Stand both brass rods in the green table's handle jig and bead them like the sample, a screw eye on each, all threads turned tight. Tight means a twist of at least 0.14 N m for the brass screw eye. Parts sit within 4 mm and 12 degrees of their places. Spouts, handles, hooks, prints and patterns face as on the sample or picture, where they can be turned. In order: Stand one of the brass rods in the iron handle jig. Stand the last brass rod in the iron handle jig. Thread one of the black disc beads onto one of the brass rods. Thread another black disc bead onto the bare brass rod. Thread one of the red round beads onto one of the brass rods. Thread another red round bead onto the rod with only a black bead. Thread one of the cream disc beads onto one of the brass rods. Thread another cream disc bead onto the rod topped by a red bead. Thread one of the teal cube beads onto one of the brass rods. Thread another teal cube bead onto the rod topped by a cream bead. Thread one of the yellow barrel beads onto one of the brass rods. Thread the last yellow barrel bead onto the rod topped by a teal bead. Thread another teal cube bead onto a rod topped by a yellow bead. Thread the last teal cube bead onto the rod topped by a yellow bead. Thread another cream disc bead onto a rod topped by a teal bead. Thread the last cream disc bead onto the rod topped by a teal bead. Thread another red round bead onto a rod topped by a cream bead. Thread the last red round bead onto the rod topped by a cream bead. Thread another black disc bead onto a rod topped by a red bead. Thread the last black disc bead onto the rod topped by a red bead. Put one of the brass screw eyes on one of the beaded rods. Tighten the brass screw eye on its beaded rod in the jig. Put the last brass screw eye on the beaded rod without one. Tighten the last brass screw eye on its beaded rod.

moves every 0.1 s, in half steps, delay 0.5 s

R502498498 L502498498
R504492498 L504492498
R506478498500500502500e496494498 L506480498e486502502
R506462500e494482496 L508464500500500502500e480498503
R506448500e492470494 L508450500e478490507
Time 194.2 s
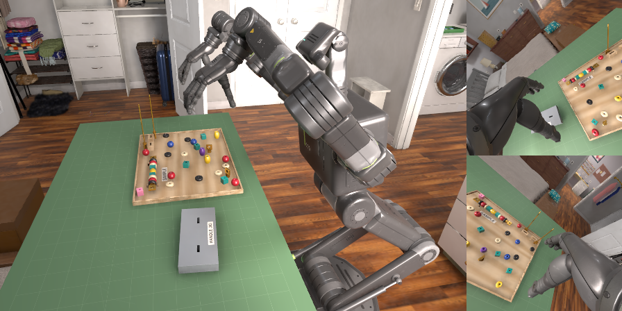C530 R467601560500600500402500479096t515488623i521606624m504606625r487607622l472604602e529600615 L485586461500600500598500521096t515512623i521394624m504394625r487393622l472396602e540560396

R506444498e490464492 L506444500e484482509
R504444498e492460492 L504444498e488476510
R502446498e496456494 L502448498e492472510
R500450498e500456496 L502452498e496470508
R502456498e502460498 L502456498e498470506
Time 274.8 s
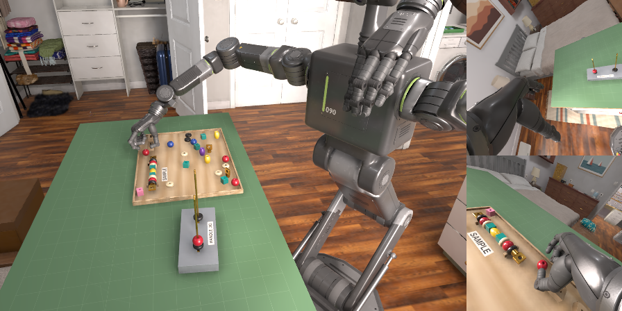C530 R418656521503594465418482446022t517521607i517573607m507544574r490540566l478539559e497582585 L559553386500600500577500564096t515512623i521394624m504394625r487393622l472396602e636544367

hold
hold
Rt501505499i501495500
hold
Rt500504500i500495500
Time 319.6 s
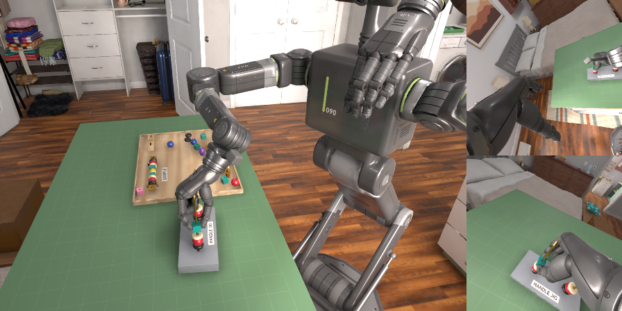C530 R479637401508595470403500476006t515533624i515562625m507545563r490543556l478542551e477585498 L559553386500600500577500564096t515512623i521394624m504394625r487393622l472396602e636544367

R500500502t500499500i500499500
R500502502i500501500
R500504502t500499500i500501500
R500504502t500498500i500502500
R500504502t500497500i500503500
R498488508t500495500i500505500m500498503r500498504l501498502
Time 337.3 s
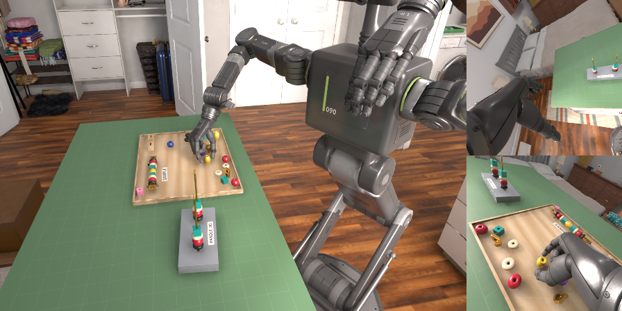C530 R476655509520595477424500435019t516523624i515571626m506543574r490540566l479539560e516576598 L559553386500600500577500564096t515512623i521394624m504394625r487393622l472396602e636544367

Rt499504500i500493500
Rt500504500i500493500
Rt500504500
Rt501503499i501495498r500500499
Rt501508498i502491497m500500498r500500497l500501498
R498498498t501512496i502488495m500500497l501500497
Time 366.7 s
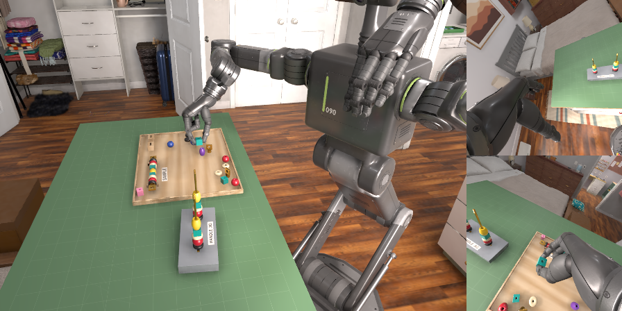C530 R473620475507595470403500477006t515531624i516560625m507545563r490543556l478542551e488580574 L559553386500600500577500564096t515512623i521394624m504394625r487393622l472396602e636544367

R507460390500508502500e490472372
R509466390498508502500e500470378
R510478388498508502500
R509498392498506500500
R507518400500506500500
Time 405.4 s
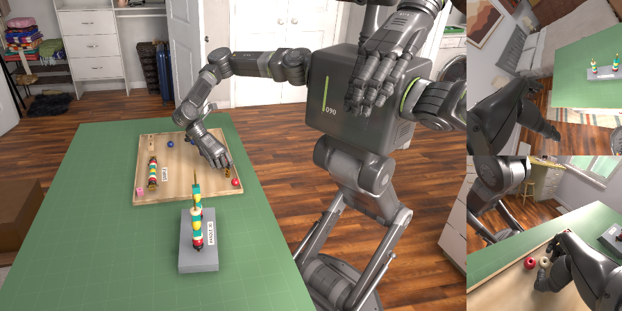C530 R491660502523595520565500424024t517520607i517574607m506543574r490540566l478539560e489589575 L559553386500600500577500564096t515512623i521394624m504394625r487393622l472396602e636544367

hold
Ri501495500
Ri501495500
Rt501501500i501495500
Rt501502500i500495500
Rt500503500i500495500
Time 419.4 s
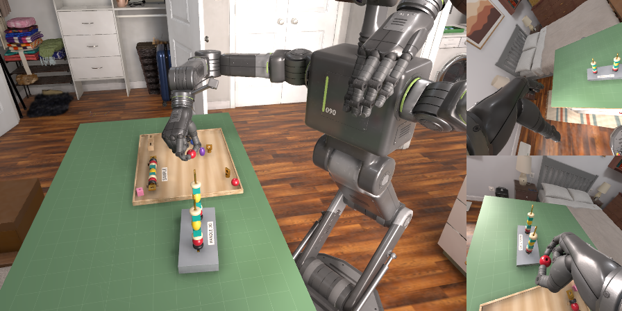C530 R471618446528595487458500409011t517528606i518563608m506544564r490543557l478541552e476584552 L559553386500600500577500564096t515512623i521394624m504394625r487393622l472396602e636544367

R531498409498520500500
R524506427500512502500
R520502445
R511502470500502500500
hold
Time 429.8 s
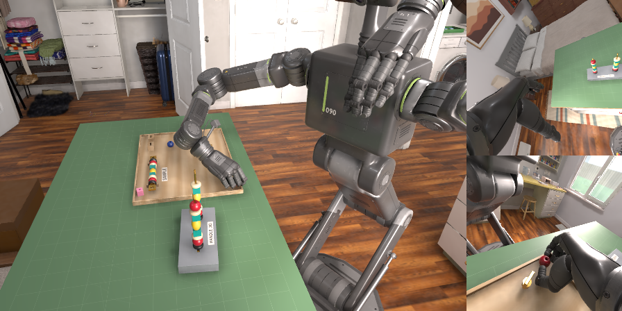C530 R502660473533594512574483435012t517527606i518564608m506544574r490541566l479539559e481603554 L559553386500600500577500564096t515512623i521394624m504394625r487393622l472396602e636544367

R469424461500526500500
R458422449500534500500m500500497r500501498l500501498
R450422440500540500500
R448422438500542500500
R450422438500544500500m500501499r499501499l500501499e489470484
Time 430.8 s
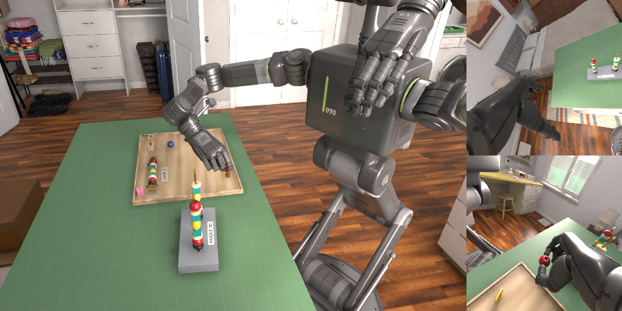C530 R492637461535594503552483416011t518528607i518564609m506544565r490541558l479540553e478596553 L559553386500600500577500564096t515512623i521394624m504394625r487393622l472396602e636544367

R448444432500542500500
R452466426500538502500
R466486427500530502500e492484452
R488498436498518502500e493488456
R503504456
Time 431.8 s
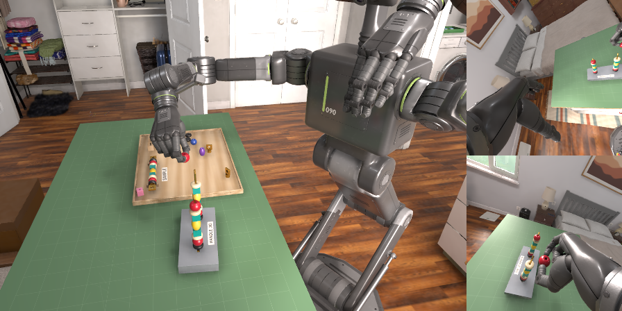C530 R470610428530594482493483402011t518528607i518564609m506545564r490542558l478541552e473585535 L559553386500600500577500564096t515512623i521394624m504394625r487393622l472396602e636544367

hold
hold
R500500504
hold
hold
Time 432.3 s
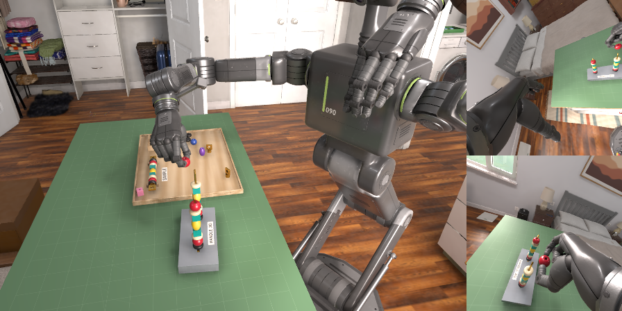C530 R471611426529594481493482402011t518528607i518564609m506545564r490542558l478541552e473585533 L559553386500600500577500564096t515512623i521394624m504394625r487393622l472396602e636544367

hold
R518498501
R532500499
R534504499
R524506499
R512508500
R504510500
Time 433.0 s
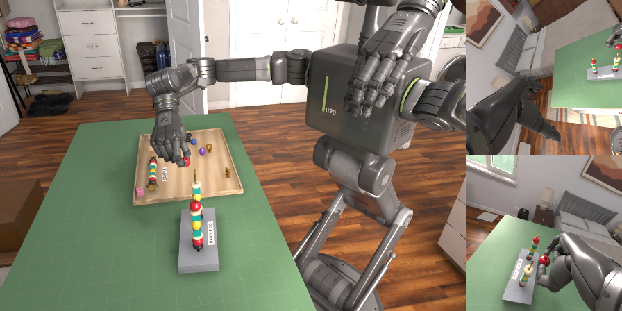C530 R471611426529594481493482402011t518528607i518564609m506545564r490542558l478541552e473585533 L559553386500600500577500564096t515512623i521394624m504394625r487393622l472396602e636544367

R500512502
R500514502
hold
R500504502
hold
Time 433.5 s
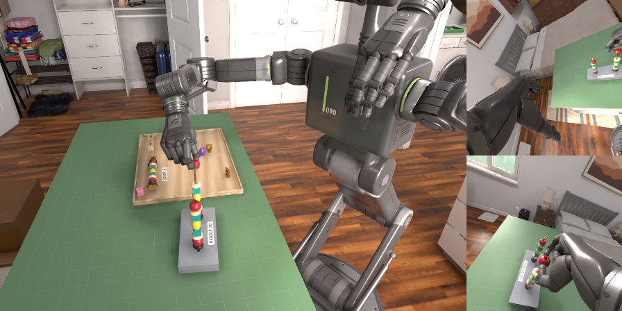C530 R477613425529594481493482402011t518528607i518564609m506545564r490542558l478541552e473585534 L559553386500600500577500564096t515512623i521394624m504394625r487393622l472396602e636544367

hold
R500512500
R500526500
R500534502
R500530502
R500520502
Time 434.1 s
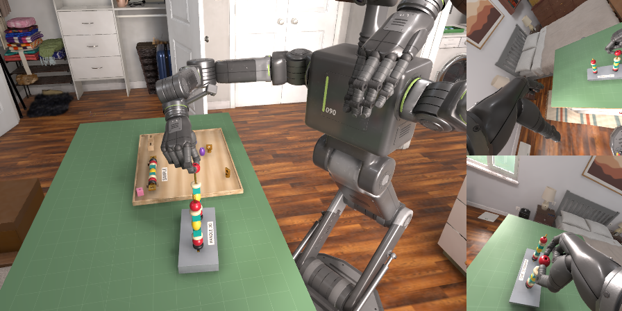C530 R477615425529594481493482402011t518528607i518564609m506545564r490542558l478541552e473586534 L559553386500600500577500564096t515512623i521394624m504394625r487393622l472396602e636544367

hold
hold
hold
R500500502t499501499i500497499
R500502502t500501500i500499500
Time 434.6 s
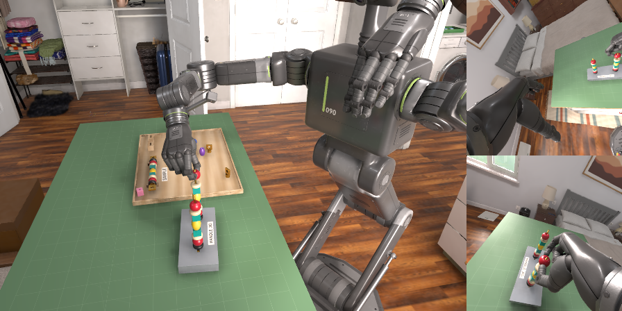C530 R477621425529594481493482402011t518528607i518564609m506545564r490542558l478541552e473589535 L559553386500600500577500564096t515512623i521394624m504394625r487393622l472396602e636544367

R500504502t500499500i500501500
R500504500t500498500i500502500
R500504500t500497500i500503500
R498502502t499493501i499507500m500499504r500499502l500499502
R478486503t499494500i499507499m500500506r501497503l501498503
R454470511500502500500t499497499m500500506r500499506l500499502
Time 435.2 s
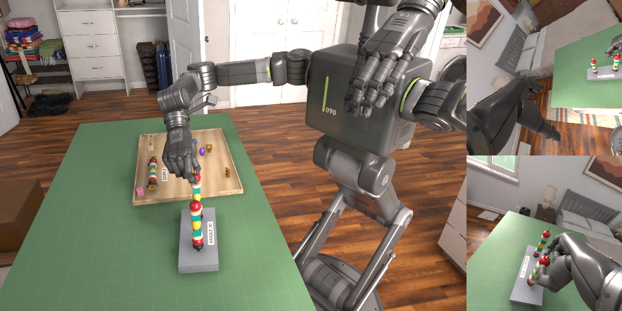C530 R477622425529594481493482402011t518528607i518564609m506545564r490542558l478541552e473590535 L559553386500600500577500564096t515512623i521394624m504394625r487393622l472396602e636544367

R441472536502506500500m500500505r500500505l501498503
R446490566504512498500m500499504e506486556
R461508597504518498500r500500502l501499503e515488591
R476518613504520498500r500500502e525490607
R486526620504520500500
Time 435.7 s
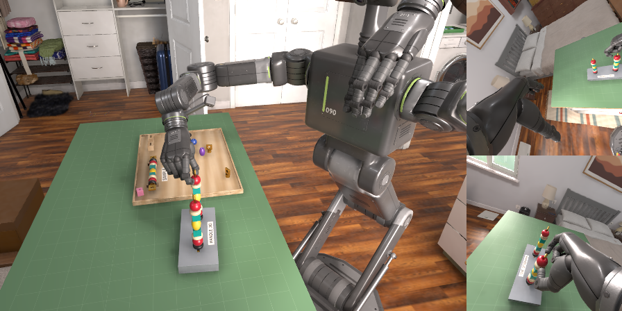C530 R474622425529594481492482402022t517521607i517572608m506544569r490540560l479540554e473590535 L559553386500600500577500564096t515512623i521394624m504394625r487393622l472396602e636544367

R490528618504520500500l500501501
R490528616504522498500
R488528616506522498500l500501501
R488530618506522498500l500500501
R488530618506520498500
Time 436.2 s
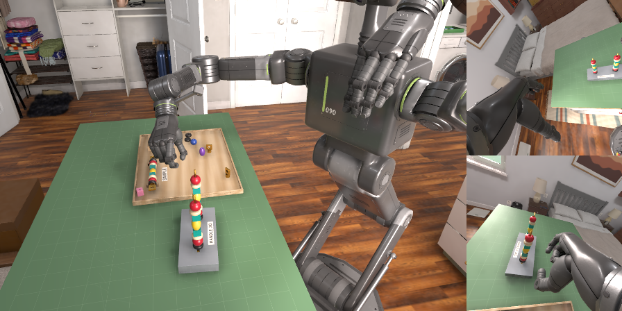C530 R464622444528594480480485403022t517521606i517573608m506543574r490540566l479538558e476587549 L558553386500600500577500564096t515512623i521394624m504394625r487393622l472396602e636544367

R488528618504520496500
R486528616504520496500
R488528616504522496500
R488530616506522496500
R488528616506522496500e566472550
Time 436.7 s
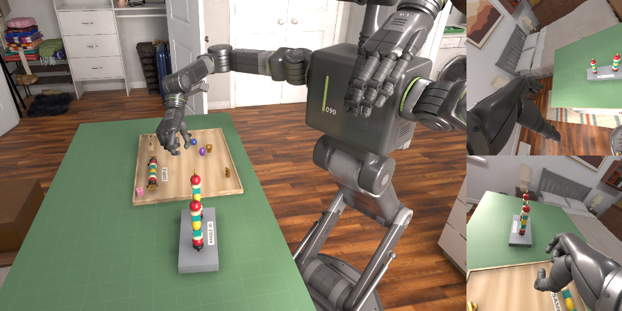C530 R462629473524595479463489408022t517521606i517573608m506543574r490540566l479539560e488584574 L559553386500600500577500564096t515512623i521394624m504394625r487393622l472396602e636544367

R486528616506520498500
R486528614504522498500
R486530614504522498500
R486530614504522496500
R486528616504520496500
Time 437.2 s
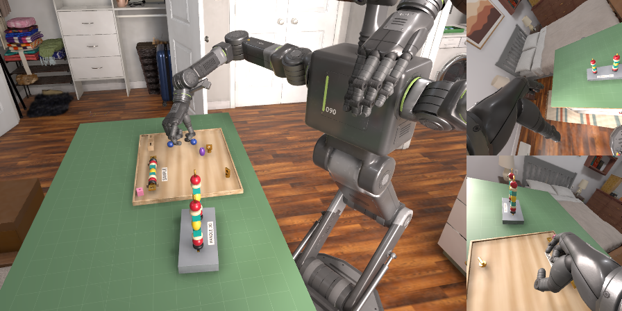C530 R459636501524595478447493416022t517521606i517573608m506543574r490540566l478539560e504576591 L559553386500600500577500564096t515512623i521394624m504394625r487393622l472396602e636544367

R486530612506520496500
R489534604504518498500
R489540580504512498500
R492544556502506498500
R495530526502502500500
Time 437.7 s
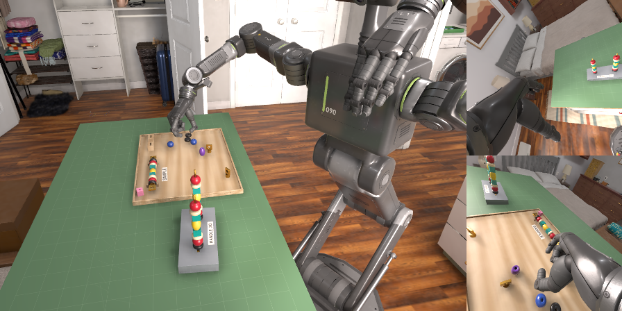C530 R456643529521595476432497427022t517521606i517573608m506543574r490540566l478539560e519571599 L559553386500600500577500564096t515512623i521394624m504394625r487393622l472396602e636544367

hold
R498500498
hold
hold
hold
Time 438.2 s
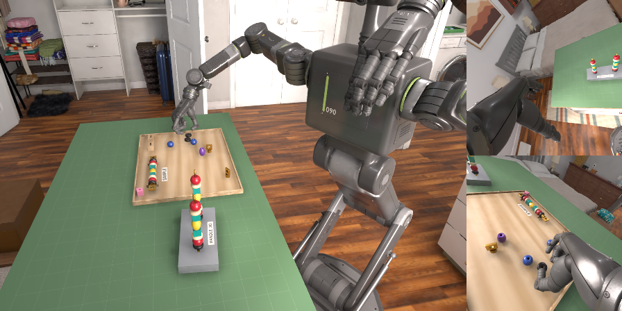C530 R454653550521595476425500434022t517521606i517573608m506543574r490540566l478539560e525571602 L559553386500600500577500564096t515512623i521394624m504394625r487393622l472396602e636544367

hold
R498498494
hold
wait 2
R500508498
R500520498
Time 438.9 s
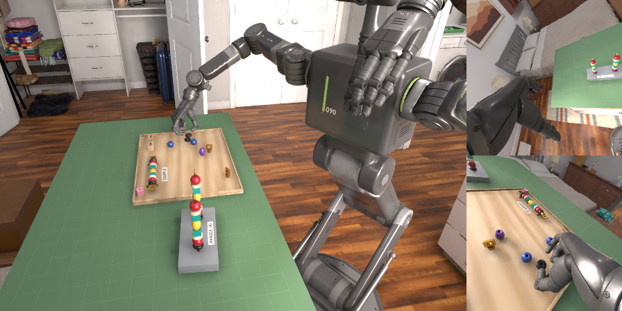C530 R454654550520595477425500434022t517521606i517573608m506543574r490540566l478539560e525572602 L559553386500600500577500564096t515512623i521394624m504394625r487393622l472396602e636544367

R500528498
R500528498
R500524498
R498518498
hold
hold
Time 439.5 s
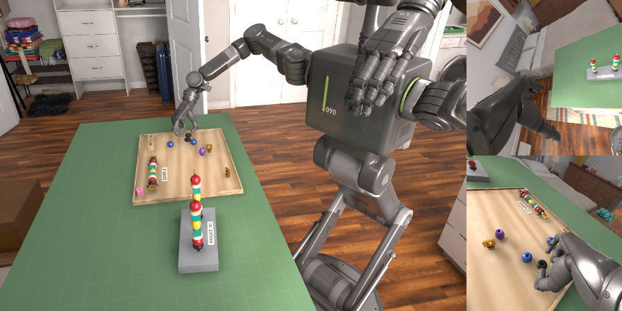C530 R454655550520595477425500434022t517521606i517573608m506543574r490540566l478539560e524572602 L559553386500600500577500564096t515512623i521394624m504394625r487393622l472396602e636544367

hold
Rt500503500i500497500
Rt501505500i501495500
Ri501495500
Ri500495500
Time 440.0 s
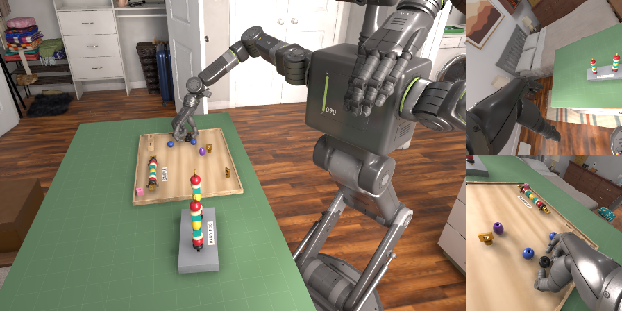C530 R454661550520595477425500434022t517521606i517573608m506543574r490540566l478539560e522574601 L559553386500600500577500564096t515512623i521394624m504394625r487393622l472396602e636544367

Ri500495500
Rt500502500i501495500
Rt500503500i501495500
Rt500502500i500497500
R500500498t500501499i500498498r500500499l500500499
Rt500503498i500496497m500500497r500500497l501500497
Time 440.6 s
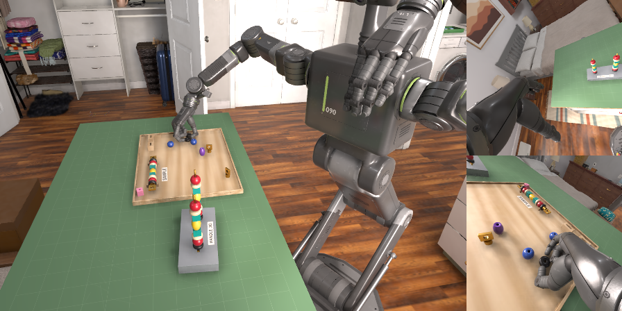C530 R454661550520595477425500434014t517526606i517567608m506543574r490540566l478539560e522574601 L559553386500600500577500564096t515512623i521394624m504394625r487393622l472396602e636544367

R500498498i501496498
R500482498t500504498i501495498m500500497r500500497l501501497
R500464494m500500497r500500497
R503448474500504500500t500503499i501494498m500500497r500500497l500500498
R508442450500506500500m500500497r500500497l500500498
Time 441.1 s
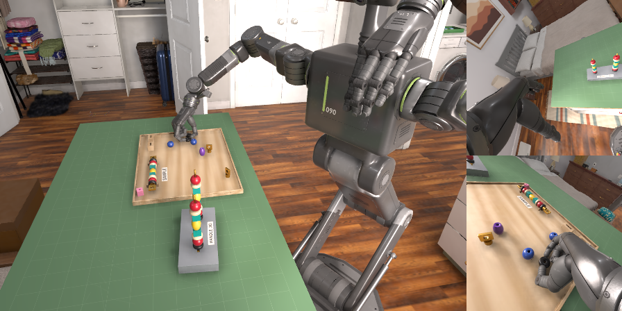C530 R454660550520595477425500434011t517527607i518563608m506543574r490540566l478539559e522574601 L559553386500600500577500564096t515512623i521394624m504394625r487393622l472396602e636544367

R515444420500510498500
R517452402500512498500t500503498m500500497r500501498l500501498
R519456391500514500500
R520458389500514500500
R520456389498514500500m500501499r500501499l500501499e463464473
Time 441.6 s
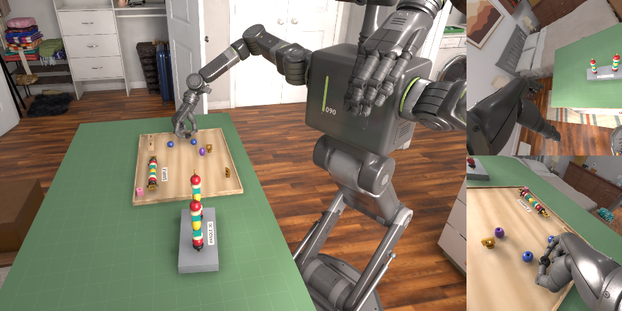C530 R454655549520595477424500435011t518528607i518564608m506543569r490540561l479540555e524572602 L559553386500600500577500564096t515512623i521394624m504394625r487393622l472396602e636544367

R520458389498514500500e461484475
R520458389498514500500e459512479
R517458390500514500500e453540480
R515456390500516500500
R515456390498516500500
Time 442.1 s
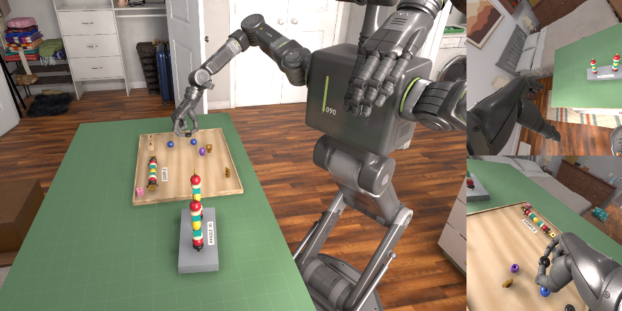C530 R458644527518595475418500442011t518528607i518564608m506543565r490541558l478541553e520562598 L559553386500600500577500564096t515512623i521394624m504394625r487393622l472396602e636544367

R517458390498516500500
R517456390500516500500
R517456390500514500500
R517458390500514500500
R519460391500514500500
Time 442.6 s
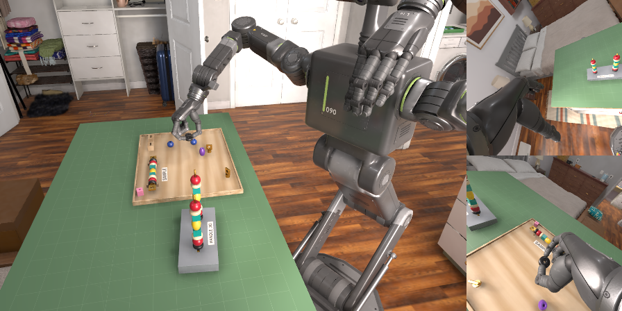C530 R463634500515595473413500452011t518528607i518564608m506544564r490542558l478541552e509566593 L559552386500600500577500564096t515512623i521394624m504394625r487393622l472396602e636544367

R519458391500514500500
R519458393500514500500e441544350
R521458391502514500500e449522348
R521458391502514500500
R521458393500514500500
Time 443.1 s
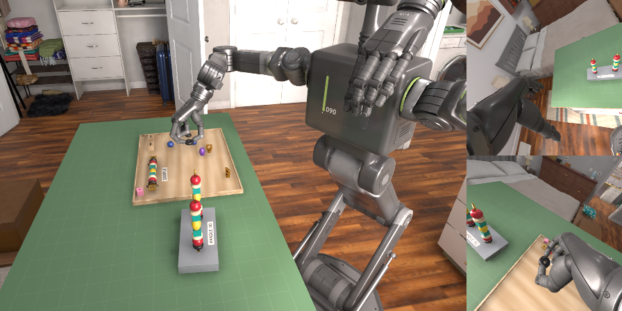C530 R467623474512595471407500463011t518528607i518564608m506544564r490542558l478541552e490588576 L559553386500600500577500564096t515512623i521394624m504394625r487393622l472396602e636544367

R521458395500514500500
R519462395500514500500
R519474393500514500500
R519492393500514500500
R519516401500512502500
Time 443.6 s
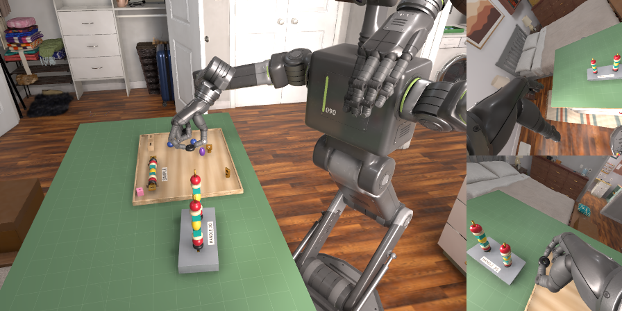C530 R471613448508595470403500474011t518528607i518564608m506544564r490542558l478541552e476598540 L559553386500600500577500564096t515512623i521394624m504394625r487393622l472396602e636544367

R517532412498510502500e527502419
R512532430e522502443
R508520446498504500500
R505508472
R502502490
